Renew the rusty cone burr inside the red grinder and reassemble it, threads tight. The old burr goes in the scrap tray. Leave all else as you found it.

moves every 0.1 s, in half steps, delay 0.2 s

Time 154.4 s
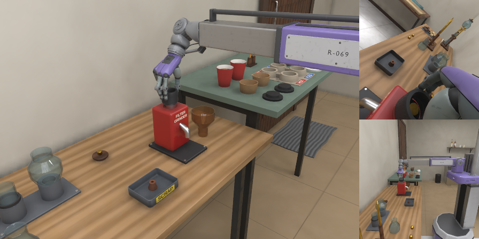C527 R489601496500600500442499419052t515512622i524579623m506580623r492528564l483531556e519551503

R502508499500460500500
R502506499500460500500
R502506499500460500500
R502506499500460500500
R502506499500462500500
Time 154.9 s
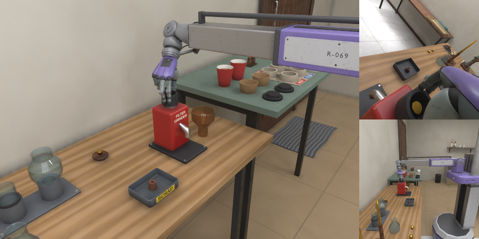C527 R488604496500600500473499404052t515512622i524579623m506580623r492528564l483531556e510553506

R502506499500472500500
R502498499500502500500
Rt494520496
hold
hold
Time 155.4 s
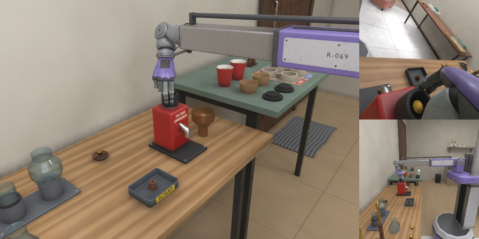C527 R489604496500600500490500401052t518512622i524579623m506580623r492528564l483531556e506553506

hold
hold
R500498500500544500500
R500500500500590500500t495519496
R500500500501614502500
R500500500499616503500
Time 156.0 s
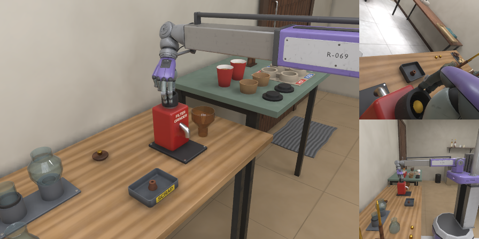C527 R489604496500600501461501408052t516513622i525579623m507581623r492528564l483531556e514553505

R500500500501616502500
R501500502501614502500
R501500502501616502500t500518496i498490499
R501500502501616502500
R501500502502616499500
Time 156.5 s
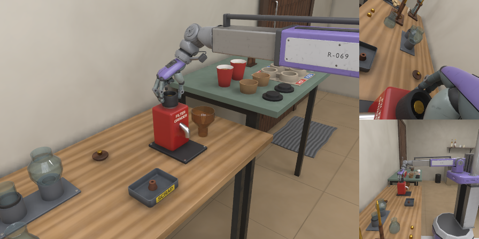C527 R488605495500600500401500484052t513513622i525579623m507581623r492528564l483531556e533553486

R503500503502614499500
R503500503503614501500
R503500501503616501500
R504500501502618499500
R505500502502618499500
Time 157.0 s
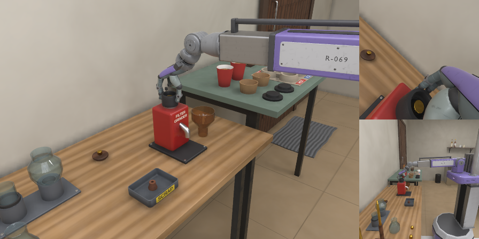C527 R488605496500600500433500574052t514514622i524580623m507582623r492528564l483531556e530553462

R505500502501616497500t501517497i498488499
R504500501501616497500
R506500500499618498500
R506500500499618498500
R504500499499616498500
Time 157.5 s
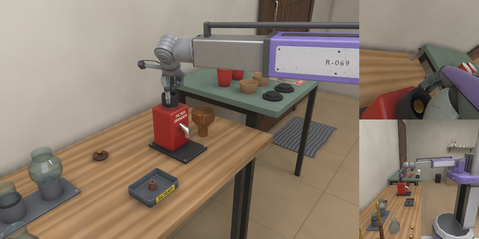C527 R488605496500600500527500596052t516513622i524580623m507582623r492528564l483531556e506553456

R504500499499616498500t498513498i498491500m500491498l500500501
R504500499499616498500t499505500i499497500m500497500r500500499l500500501
R503500497499610498500t499500500i500501500m500501500r500500501l501500500
R501500497497572499500t500500499r499500500l501500500
R501500497497522499500i500501500m500501500r500500499
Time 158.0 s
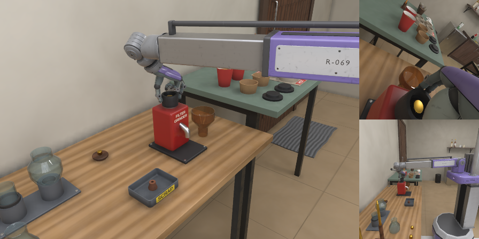C527 R489605496500600501595500530055t517512622i524581623m507582623r492528564l483531556e485553471

R502500499498460501500t500499500m500501500r500500499
R502498499498412501500t500497500i500502500m500503500
R502496499500386500500t499494500i500506500m500505500r500500503l500499503
R502496499500380500500t498495500i499506500l499500509
R502496499501378502500t498499500i499503500m500502500r499502508l500500507
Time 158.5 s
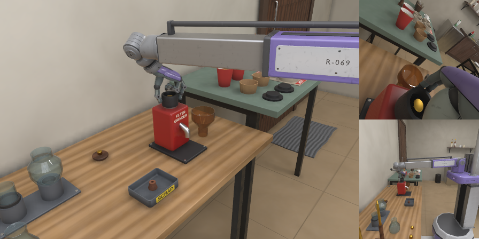C527 R488605496501600499579500561062t517508622i525586623m507586623r492528565l483530557e491553464

R502496499501378502500i499500500r499501506l500502509
R502496499503378501500i500499500
R502498499503378501500i500499500r500501503l500502505
R502496499501378504500r500501503
R504496501499378504500
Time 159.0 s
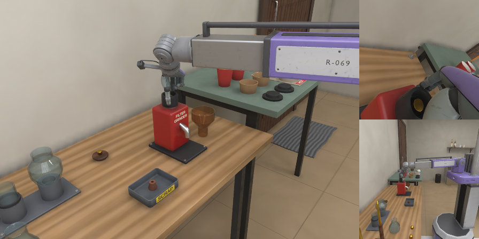C527 R488605496502600500487501599066t515507622i524588623m507588623r491530575l482531567e516553456

R505496502499378504500r500501502l500501502
R503496503501378504500
R501494504501380504500
R501494502499380503500
R501496502499380503500
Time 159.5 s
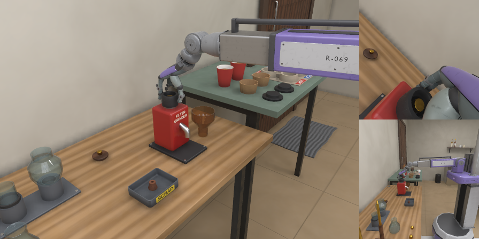C527 R489605495502600501408501539065t515507622i524588623m507588623r492531578l482533570e534553471

R501496502499380503500
R501496502499378503500
R501496502497378503500
R501496502496378501500
R501494502498380501500t500501500i500498500m499498500
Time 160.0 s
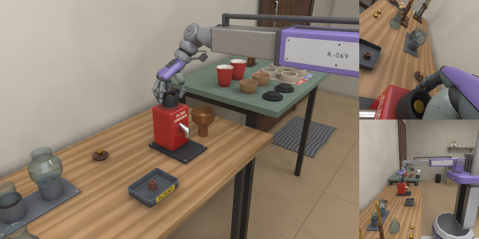C527 R489605495500600501419501441065t515507622i524588623m507588623r492531578l482533570e526553496

R501494502500380500500t500505500i500494500m499495500
R499496503498386501500t500508500i500492500m500492500
R499496503497426499500t500510500i500495500m500495500
R500496500497468499500t500497500i500495500m500494500
Rt499503500i500497500m500496499r500500499
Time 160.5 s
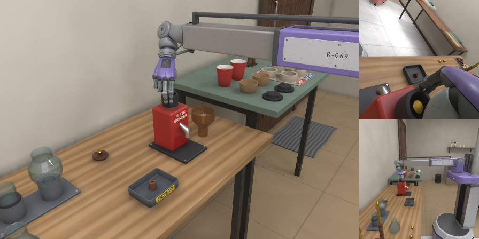C527 R488604496499600500498500400055t516512622i524582623m506582623r492531578l482533570e504553507

R502498499500498500500t500511499i499494500m500494499r500499496l501499497
Rt500519497i499492500m500492498l502499496
Rr500499496
R500498500500524500500t500519496i499489499m500489497r500499496l502499496
R502498499500568500500m500489498r500499496l501499496
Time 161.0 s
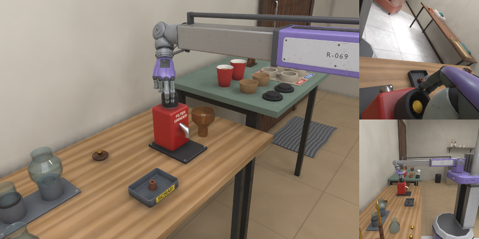C527 R489604496499600500502500400053t516513622i524581623m506581623r492531575l483532566e503553506

R502498499500604500500t499518497r500499496l501499496
R502498499501618502500r500499496l501499496
R502498499501620502500r500499496l501500497
R502498499501620502500r500499496l500500497
R502498499501620502500t501519497r500499496
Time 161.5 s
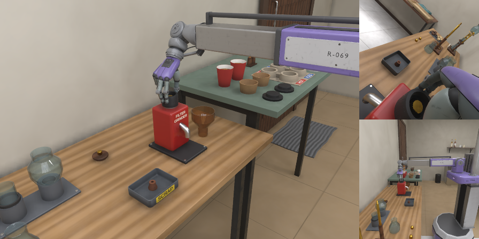C527 R488604496500600500429500430053t515513622i524580623m506581623r492529569l484530560e523553500

R503498501503620501500
R503498501503620501500r500500497l500501499
R504498499503620501500
R504498499503618501500
R504498499502618499500r500501498
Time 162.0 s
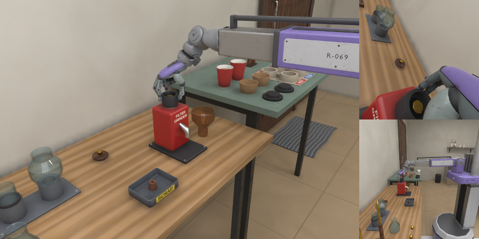C527 R488604496500600500403501526053t515513622i524580623m506581623r492528565l483531557e534552475

R504498499502618499500
R504498499504620499500
R504498499504620499500
R504498499503622497500
R504498499501622497500
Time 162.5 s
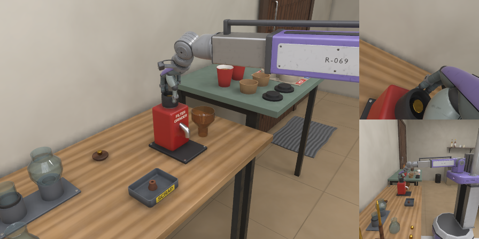C527 R488604496500600499472500596053t515514622i524581623m506582623r492529564l483531556e521552457

R504498499501620497500
R504498499501620497500
R502498499499620496500
R502498499499622496500t500509499i499494500m500494499
R502498499499620498500t499500500i500501500m500501500r500500501
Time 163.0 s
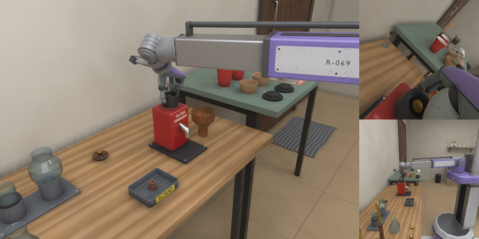C527 R488604496499600500569500573053t516513622i524581623m507581623r492529564l483531556e495553461

R502498499499594498500r500500501
R502498499499550498500t499500500i500501500m500501500r500500499
R502498499499492498500t500499500r500500499
R502498499498434501500i500501500m500501500
R502498499498396501500t501495500i500505500m500505500r500500501
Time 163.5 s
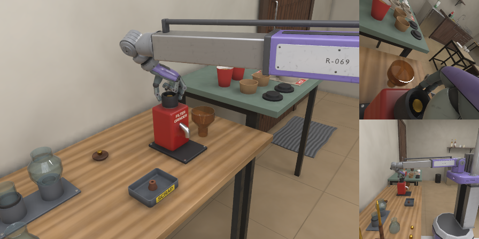C527 R488604496501600500598499522057t515511622i524583623m507584623r492529565l483531557e484553473

R504498499500380500500t500496500i499506500r500500503l499501504
R502498499503378501500i499503500m500503500r499499506l500500508
R503496501503378501500r499501509l500500510
R503496501501380502500i500499500l500500506
R504496499501378502500r500502505l500501504
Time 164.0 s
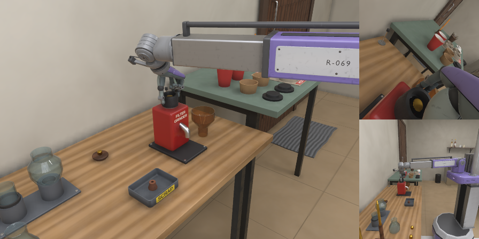C527 R488604496501600499538500593066t516507622i524588623m507588623r492529572l482531564e503553457

R504498499501378502500
R504498501501380504500m500500499r500501502l500501502
R503496501501378504500l500501502
R503496501501378504500l500500503
R503496503501380504500l500500502
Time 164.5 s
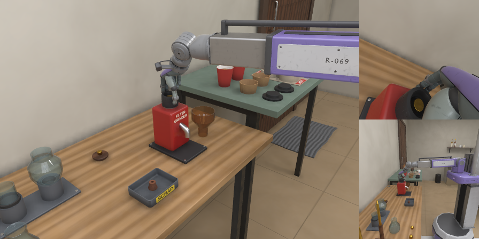C527 R488605495502600499439502580066t516507622i524588623m507588623r492531577l482532568e528552461

R501496504499380504500
R501496504499380504500
R501496502499378503500
R501498502499378503500
R501498502498378501500
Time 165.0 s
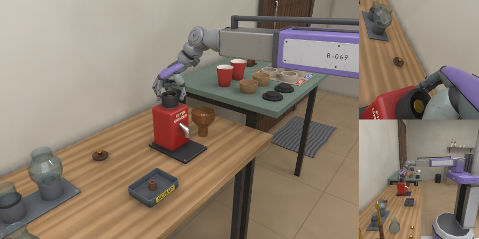C527 R489604496501600501401501489066t516507622i524588623m507588622r492531578l482532570e533553484

R501498502498380501500
R501496502498380501500
R503496501498378501500t499504499i500496500m500496500
R501498502497378499500t499507499i500492500m500493500
R500498500497404499500t500510500i500495500m500490501
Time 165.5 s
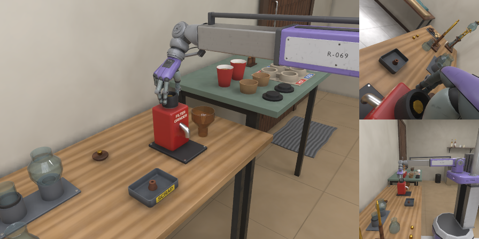C527 R489604496499600501459500409064t515508622i524587623m507587622r492531578l482532570e515553504

R500496500497450499500t500508500i500495500m500495500
Rt500499500i500498500m499500500
Rt499507499i500495500m500497499r500500498l501500499
Rt500515498i499492500m500492499r500499496l501499496
R502498499500506500500t500518497i499491499m500491498r500499496l502499496
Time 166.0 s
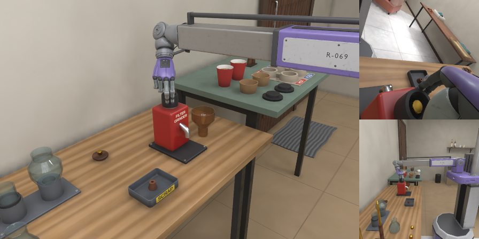C527 R488604496499600499501499400055t516511622i524581623m506581623r492531577l482532569e503553507

R502498499502544499500t500520496i499489499m500490498r500499496l502499496
R502498499502588499500i499489499m500490498r500499496l501500496
R502498499500614500500r500499496l501499496
R502498499501618502500m499489498r500499496l501499496
R502498499501620502500r500499496l501500496
R502498499501620502500t501518497r500499496
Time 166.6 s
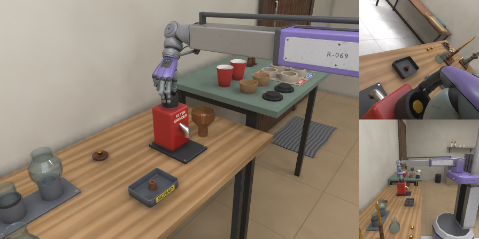C527 R488604496500600500445500416052t515513622i524580623m507581623r492529571l484530562e520553501

R502498499501620502500m500489498r500499496
R502498499503620501500r500500496l500500498
R502498499503620501500
R504498499503620501500
R504500499503620501500r500500497
